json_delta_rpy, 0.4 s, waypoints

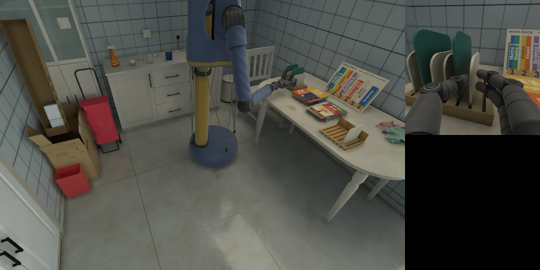R 722 120 848, 80 59 -7, 59 -80 0, 12, tips 0 -17 176, 15 17 178, -15 17 178. Base. Camera -89 -1807 1754, -2 77 -64, 100 3 1

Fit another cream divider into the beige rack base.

{"arm": {"position": {"x": 0.3, "y": 1.2, "z": -0.4}, "rotation": {"roll": -0.1, "pitch": 0.1, "yaw": 0.0}, "grip": 0.03, "thumb": {"thumb_x": 0.0, "thumb_y": 3.1, "thumb_z": 1.0}, "index": {"index_x": 0.0, "index_y": -5.0, "index_z": 0.0}, "middle": {"middle_x": 0.0, "middle_y": -5.0, "middle_z": 0.0}}, "base": {"forward": 0.1, "left": 0.0, "turn_left": 0.0}}
